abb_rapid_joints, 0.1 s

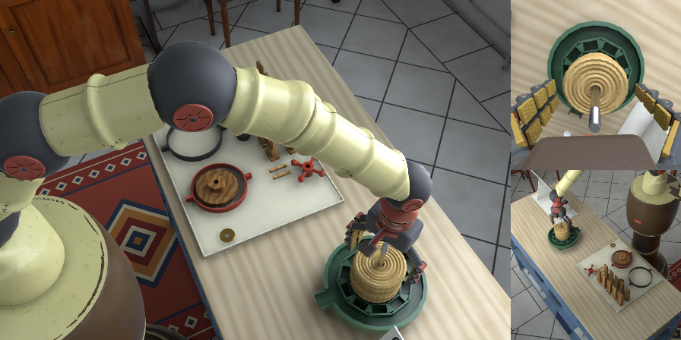R joints 34 42 22 72 0 44 -42, 602 -386 147, 0 0 -100, 16 -99 -1, 122. Torso joints 381. Base. Camera 127 -645 1163, 34 48 -81, 78 -62 -5
MoveAbsJ [33.5,41.8,22.4,72.2,-0.3,43.5,-42.3], vmax, fine, tool0;
g_MoveTo 122.2;
Set_torso [381.4];
Set_base [0.0,0.0,0.0];

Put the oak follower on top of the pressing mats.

MoveAbsJ [33.6,37.2,22.7,75.6,-0.5,44.2,-42.1], vmax, fine, tool0;
g_MoveTo 82.2;
Set_base [0.2,0.1,0.0];
